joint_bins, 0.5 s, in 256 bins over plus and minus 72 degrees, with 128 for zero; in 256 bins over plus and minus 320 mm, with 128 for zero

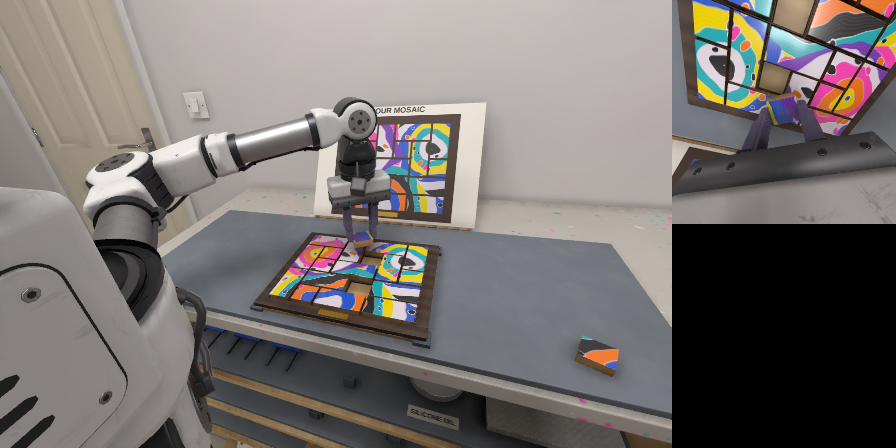R joints -52 98 80 107 79 97 91, 711 -24 73, 0 0 -100, -52 85 0, 37. Torso joints 571. Base. Camera 194 -193 389, 81 35 -47, 35 -93 -9

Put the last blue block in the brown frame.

129 124 127 136 130 128 168 64 128 128 128 128
